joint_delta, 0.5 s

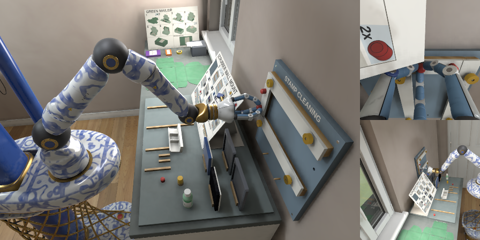R joints -11 41 -5 105 9 -56 29, 767 56 272, 100 0 0, 0 -50 87, 11, tips 0 -12 146, 14 8 145, -12 6 146. Torso joints 590. Base. Camera 460 -555 801, 3 74 -67, 100 -8 -4

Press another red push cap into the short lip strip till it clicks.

R502507500486499507500501t502521487i470483476m529487479 B500500500
